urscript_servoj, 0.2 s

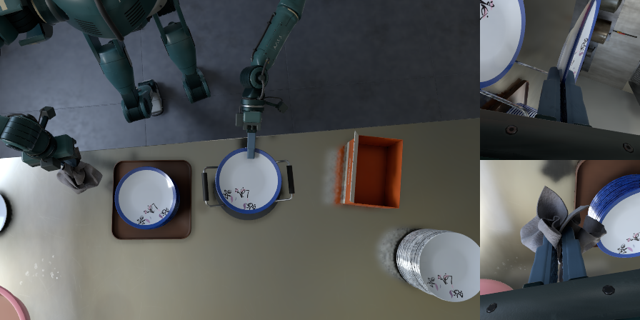R joints 111 48 -91 105 -82 96 -119, 465 -212 1030, 18 -2 -98, 8 100 -1, 7. L joints 62 71 -70 117 24 -30 -31, 573 256 963, 90 -31 -31, 30 -11 95, 3. Torso joints 319. Base. Camera 716 199 2000, -13 2 -99, 29 96 -2
servoj([1.9424, 0.8402, -1.5884, 1.8265, -1.4248, 1.6806, -2.0763]) # right
rq_move(239) # right
servoj([1.0766, 1.2390, -1.2184, 2.0374, 0.4205, -0.5174, -0.5382]) # left
rq_move(248) # left
set_torso([0.319])
set_base([0.000, 0.000, 0.0000])

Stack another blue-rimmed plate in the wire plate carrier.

rq_move(241) # right
servoj([1.0756, 1.2270, -1.2339, 2.0233, 0.4374, -0.5228, -0.5563]) # left
rq_move(255) # left
set_base([0.000, 0.000, -0.0001])
